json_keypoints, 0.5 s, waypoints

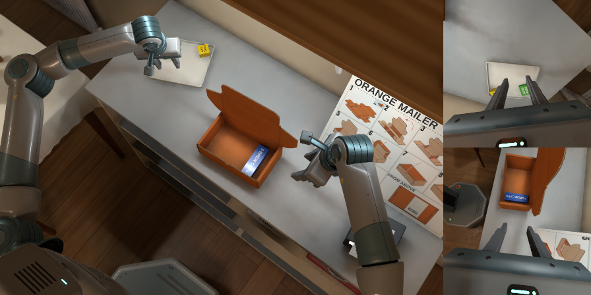R 657 -199 150, 0 38 -93, 100 2 0, 55. L 729 345 92, 21 15 -97, -60 80 0, 48. Base. Camera 263 -349 1263, 26 30 -92, 60 -80 -9
{"right": {"points": [658.0, -244.0, 260.8, 619.9, -199.4, 149.6, 695.1, -198.2, 149.7]}, "left": {"points": [704.2, 326.6, 207.8, 708.8, 372.2, 91.8, 749.8, 317.6, 92.1]}, "base": [0.0, 0.0, 0.000]}

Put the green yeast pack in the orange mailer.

{"right": {"points": [658.4, -244.0, 260.5, 620.3, -199.4, 149.2, 695.4, -198.3, 149.3]}, "left": {"points": [760.1, 386.0, 195.3, 758.2, 432.1, 79.4, 806.5, 383.8, 79.5]}, "base": [0.0, -0.1, 0.000]}
